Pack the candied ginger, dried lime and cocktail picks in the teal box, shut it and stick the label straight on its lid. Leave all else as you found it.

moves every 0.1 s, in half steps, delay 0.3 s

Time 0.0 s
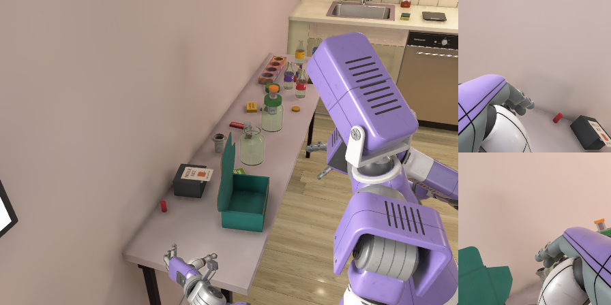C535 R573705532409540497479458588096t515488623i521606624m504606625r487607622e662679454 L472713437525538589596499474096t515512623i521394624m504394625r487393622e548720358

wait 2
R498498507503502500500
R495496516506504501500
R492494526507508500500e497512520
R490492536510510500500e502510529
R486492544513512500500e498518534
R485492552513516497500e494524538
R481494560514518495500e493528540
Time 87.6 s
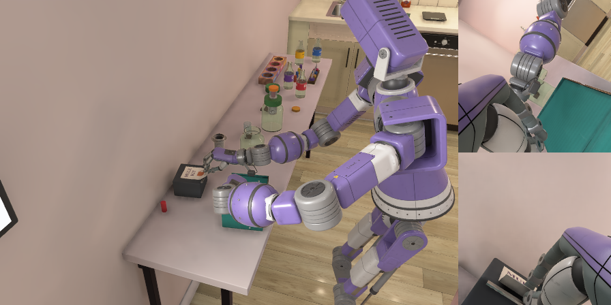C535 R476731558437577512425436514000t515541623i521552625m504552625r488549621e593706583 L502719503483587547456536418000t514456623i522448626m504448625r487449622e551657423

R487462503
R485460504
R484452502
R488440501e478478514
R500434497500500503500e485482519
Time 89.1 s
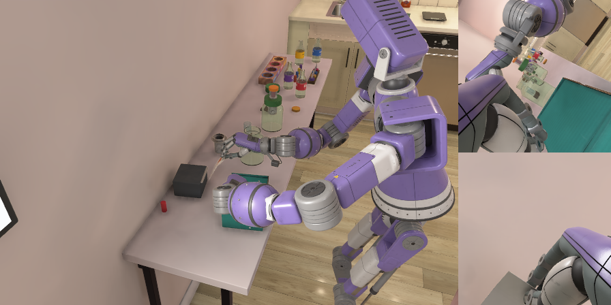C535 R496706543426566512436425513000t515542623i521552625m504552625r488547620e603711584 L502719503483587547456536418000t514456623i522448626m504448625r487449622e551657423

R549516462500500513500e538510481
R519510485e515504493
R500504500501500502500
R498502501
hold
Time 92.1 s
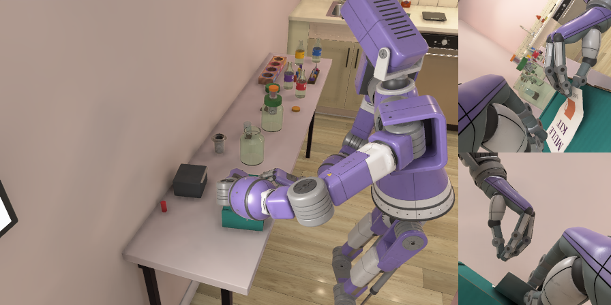C535 R525730527415550514450413503000t515541623i520551625m504551625r488547620e624717579 L504723517483587547456536417000t514457623i522448626m504448625r487449622e547660430

L503530520
L500520507
L500510500
Lt502491497i499507497m501503498
L500508500t503483493i498512495m501505497
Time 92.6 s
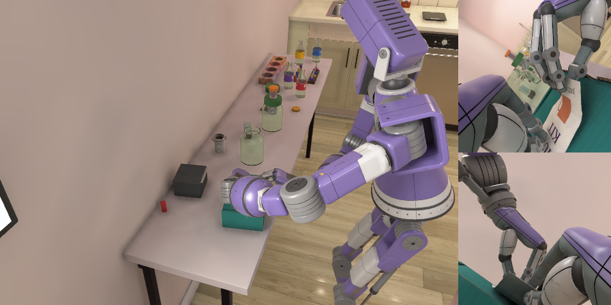C535 R525730527415550514450414503000t515541623i520551625m504551625r488547620e624717579 L506732528483587547457536417000t514457623i522448626m504448625r487449622e545666439

Lt503481492i498513494m501506497
Rt500508497i500492497m501496498 Lt503482493
R498496501t500503499i500497499m500499499 L499510498i498513494
R496494501t500499500i500501500m500501500r500501500
R496494501t500498500i500501500m500501500r500502500 Lm500506497
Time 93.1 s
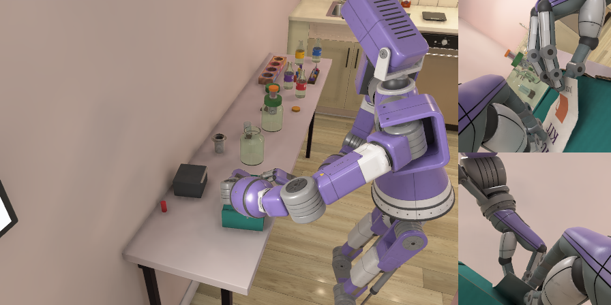C535 R525730527415550514450413503000t514541623i520551625m504551625r488547620e624717579 L506733529483586547457536417000t514453622i522449626m504449625r487449622e545667439

R496494501t500498500i500502500m500502500r500503500
R496494501t500497500i500502500m500503500r500503500e492498503
R497496500t500493500i500507500m500508500r500508500 Lt503491497i498509497m501503499
R504498499t500487501i500510500m500511500r500513501 Lt501501500i499503499m500501500
R516500498t501486501i501509500 Lt501501500m500501500
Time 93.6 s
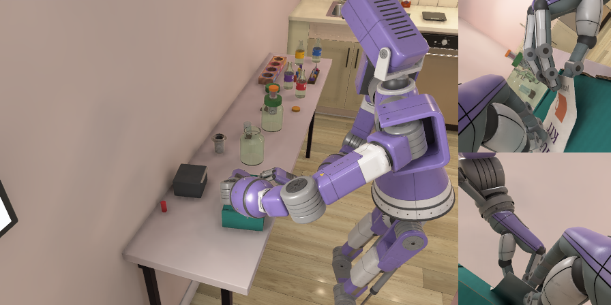C535 R524729527415550514450413503000t514539623i520553625m504553625r488549620e624717579 L506733529483586547457537418000t514452622i523449625m504448625r487449622e545667439

R520500497t501489500r500509501 Lt501501499i499503499m500501499
R520500497t500499500i501503500 Lt502493497i499507497m500503498
R523502497t500504500 Lt503485493i498512495m500505497
R528502496 Lt503482492i498513494m500505497
R532502496 Lt503483493i498513495
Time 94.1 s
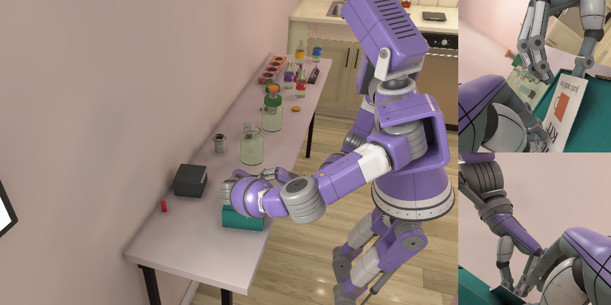C535 R527728526415550514450413503025t515524624i521564625m504565625r488563621e625717580 L506733528483586547457537418000t513455623i522448626m504448626r487449622e545667439

R534502494r500501500 Lt504484494m501505498
R520502497
R507500500 Li497513494
Lt503487494i497512495
Lt503490496i497509496m501504498
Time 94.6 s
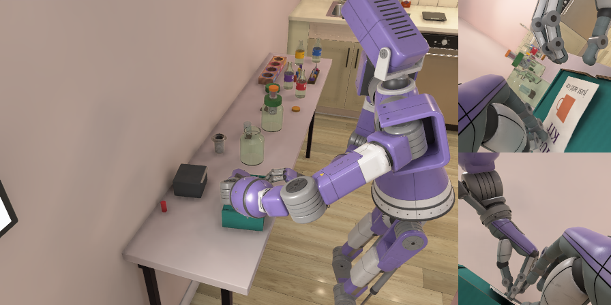C535 R533728525415550514450414503022t515528624i521565625m504565625r488565622e630717580 L506733529483586547457537418000t513452622i523449626m503448625r487449622e545667439

Lt502498499i499505498m501502499
Lt501503500i500502499m500500499
R496500501 Lm500501500
Lm500501500
hold
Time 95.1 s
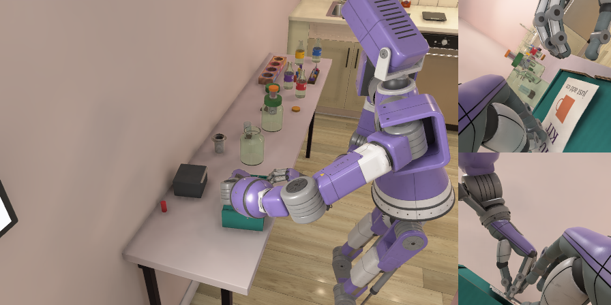C535 R535728525415550514450413503022t515528624i521565625m504565625r488566622e631717580 L506733528483586547457536418000t513452623i521448626m504448625r487449622e545667439

Li500502500
hold
hold
R497492525499490488500t500501500i500499500r500497500
R493486550499482478500t500504499m500499500r500495500 Lt502492497i499506497m500502498
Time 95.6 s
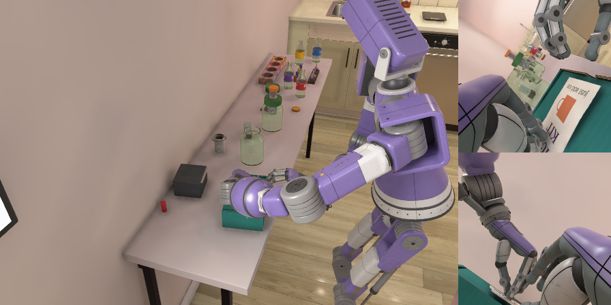C535 R535728525415550514450413503022t515528624i521565625m504565625r488566622e631717580 L506733528483586547457536417000t513455622i522449626m504448626r487449622e545667439

R490482566499476473500t500501500r500498500e501464603 Lt503485493i498511495m500505497
R485484562500476474500t500503500i500496500m500496500r500495500 Lt503483492i498513494m501505497
R470488556500474474500r500495500 Li498512495
R455498550499476473500t500503500i500496500m500496500 Lt503485494
R437506546499476473500t500503500i500496500m500496500r500495500 Lt503486494m501506497
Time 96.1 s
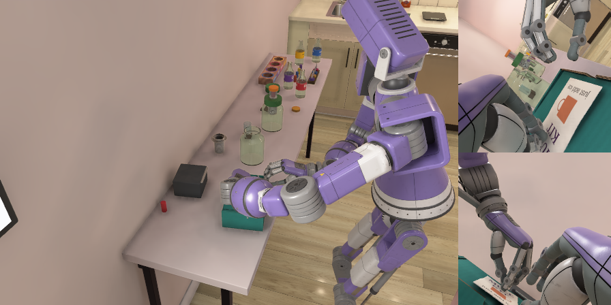C535 R534726534422562503438422497019t515530624i521564625m504564625r488562622e632713592 L506733529483586547457536418000t513452621i522449625m503448625r487449622e545667439

R425516543499476473500t500503500i500496500m500496500r500495500 Lt504485494i496512495
R430526536499480476500t500503500i500496500m500496500r500495500 Li496512495
R445534527498484481500t500503500i500496500m500496500r500496500 Lt502493497i498507497m500504498
R469536516499490488500t500503500i500496500m500496500e470482510 Lt502502500i501502499m499501499
R488532507t500503500i500496500m500495500e490496500 L500508500t502503501i501502500m499501500
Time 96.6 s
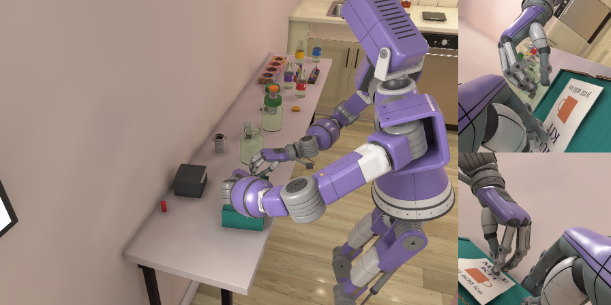C535 R521728546439578488424437482009t515534624i521558625m504558625r488554622e620701612 L506733529483586547457536417000t513451622i522450625m504447625r487449622e545667439

R501522502t499501501i500495500m500496500e502504496 L502508499t501503500
R500516500i500496500e504508495
Rt499497502e502506496 Li500501500
R497514500502502499500t499497502 Lt501501500
Lt501501500
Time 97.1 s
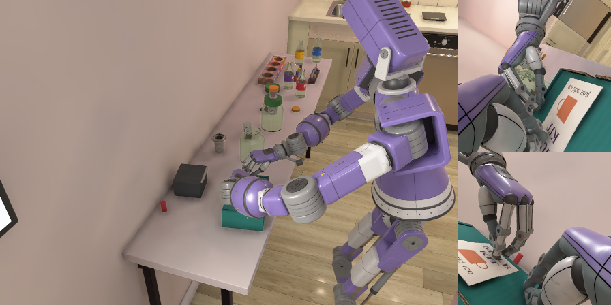C535 R516733548445582484421442478000t516545622i521555626m504552625r488551622e614696615 L506733529482586547457536417000t512453622i522449626m503447626r487449622e545667439

Rt499498500i499492497m500498499 Li501500500
Rt500504498i499489496m501496498 L498508497
Rt501510496i498485495m501494498 L480506487
Rt501509496i499487495m501495498 L467506477
Rt500505498i499488496r500496500 L489504476
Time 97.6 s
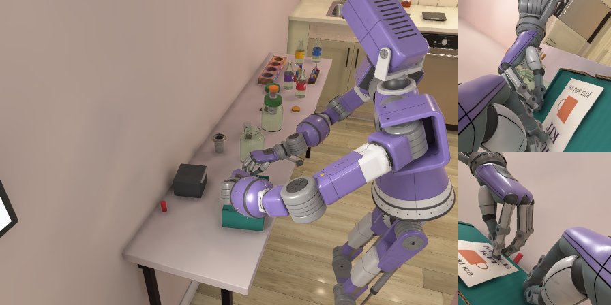C535 R516733548444582484421442478000t516547622i522555627m504551625r488551622e614696615 L506733529482586547457536417000t512454621i522450626m503448626r487449622e545667439

Rt500500501i499491497m500498499 L527506482i499503499
L553506484
Rt500501500i499493497r500502500 L560506486m501501500
Rt501503499i499492497 L560506489
Rt501504499i499491497 L558506490m501501499
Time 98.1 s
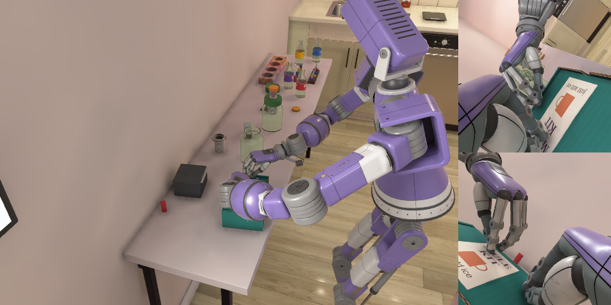C535 R516733548444582484422442478000t515546622i522553626m504549625r488548622e614697615 L506733525482586547457536417000t513455622i523449626m503448625r487449622e546667437

Rt501505498i498491496m500497498 L559504495
Rt501506497i498490496 L554504504
Rt501507497 L535504526
Rt500499500i500494498m500499500 L513504543
R500512503t500497501i500496499m500500501 L483504541
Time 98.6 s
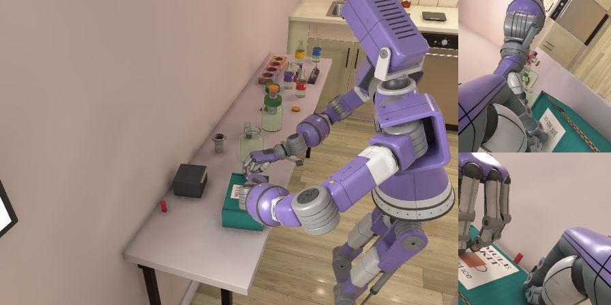C535 R516733548444582484422442478000t515546622i522553626m504550625r488550622e614696615 L519733522482587547457536417000t513456622i522450626m504448625r487449622e550665427

Ri500496499 L457504526
Rt500502499i500493498m500498499 L441504515
Rt500500499r500497500 L437504510
Rt501500500 L435504510t501492497i499505498m500503498
Rt500500501 L435504510t502485494i499510496m500505497
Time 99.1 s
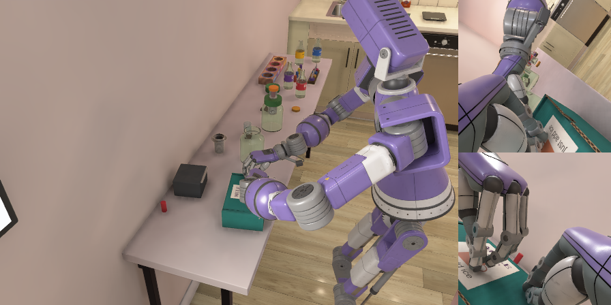C535 R515733548444582484421442478000t515546622i522553627m504550626r488550622e614697615 L521733530483587547457536417000t513456622i523450626m504448625r487449622e548666432

Ri498493498 L436504509t503482493i498511495m500506497
L438506508
Rt500501500i498492497 L458508505
L481508502t504485494
hold
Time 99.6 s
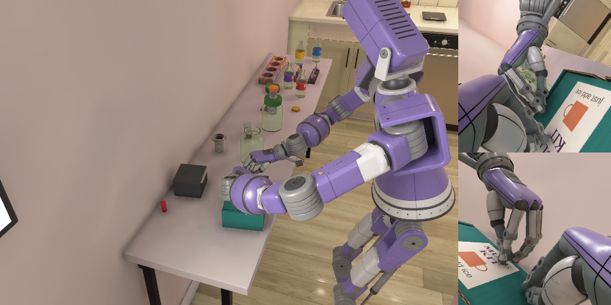C535 R516733548444582484422442478000t515546622i523553626m504550625r488548622e614697615 L506733533483587547457537418000t513452621i524453625m503448625r487449622e544668442

Rr500498499 Li496508496
Lt503488495i497506497m501505498
Lt502497499i499501499m501503499
Lt502504501i501498501m501501500
Lt502503501
R500496503 L496496498
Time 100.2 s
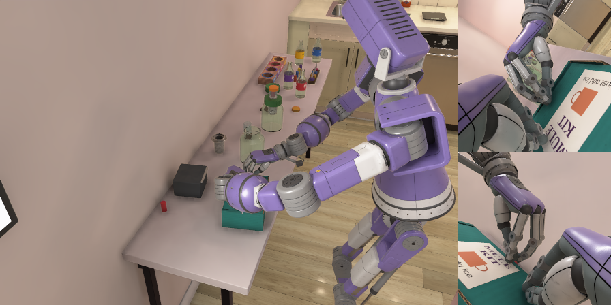C535 R516733548444582484422442478000t515547622i522553626m504550625r488547622e614697615 L501733533483587547457536418000t512451622i521453624m503448625r487449622e543668446

R501470504 L496472498i501499500
R508442514t501500500i499492497r500501500 L497450487t501503500i502498500m500501499r500499500
R521426527t501497501i499498499m500503500r500506500 L500442464t501507501i502494502m500498500r500496500
R533428546t500493502i500504500m500507501r500508500e521438557 L504454439t500511501i501490502m500496500r500494500
R541426559t500486502i500506499m500511501r500515500e534424564 L502460420t500515502i501486503m499491501r500492500
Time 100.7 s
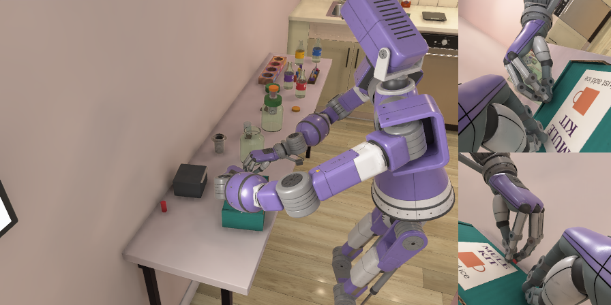C535 R515731549445582485421443478000t515545622i522552626m504549625r488546621e613695616 L501731533483587547457536417000t512453622i522451625m503446626r487449622e543667445

R536440553t500482501i500515500m500513500r500518501e536432553 L500464409t501508501i500492501m500496500r500495500
R519470528t500484500i499516500m500515500r500513500 L502464405t501508501i500489500m500493500r500492500
Rm500512500r500510500 L502466408t501503500i500492500m501498499r500496500
R499502498m500507500 L501464406t501507500i499490499m501493499r500492500
Ri500502500 L501472426t501509501i499490499m500491500r500491500
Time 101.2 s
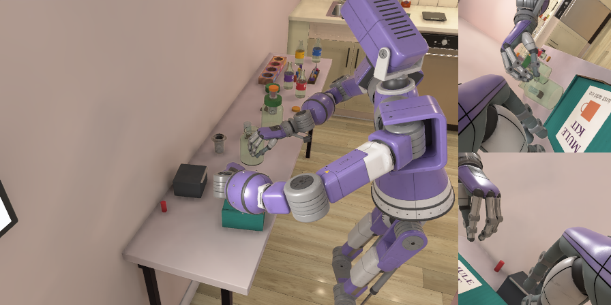C535 R523714559445582485421443478007t515535624i522556625m504558626r488558621e619680629 L501719520482587547457536417008t512465623i523445627m503440627r487442621e546658430

L502484460m500492500r500492500
L501500492i499496499
Lt501501500i499499499
hold
hold
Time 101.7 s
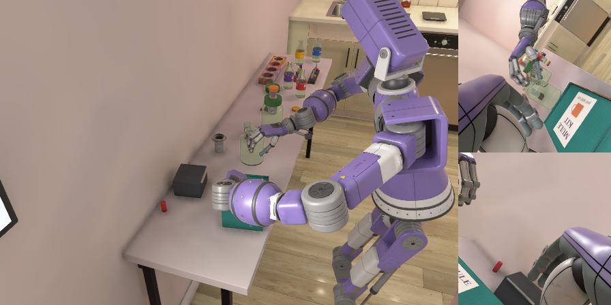C535 R524712560445582485421443478034t515522624i521571626m504571625r488571622e620679630 L501711498482586547457536417032t514476624i522430626m504430626r487430621e553654419

hold
hold
L500502500
hold
hold
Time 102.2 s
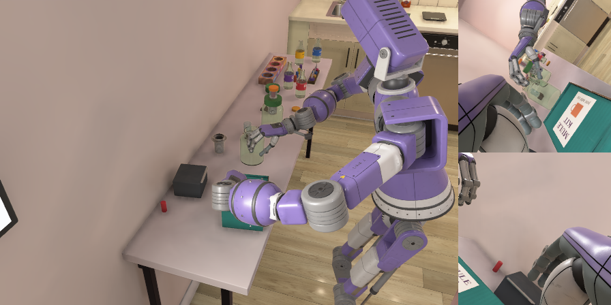C535 R524712560445582485421443478034t515522624i521571626m504572625r488572622e620679630 L501711498482587547457536417034t515477624i521429625m504428626r487428622e553654419

hold
hold
hold
hold
hold
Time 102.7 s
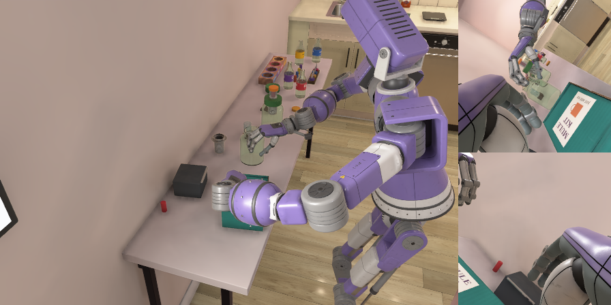C535 R524712561445582485421443478034t515522624i521571626m504572625r488572622e620679630 L501711498482587547457536417034t515477624i521429625m504428626r487428622e553654419

done
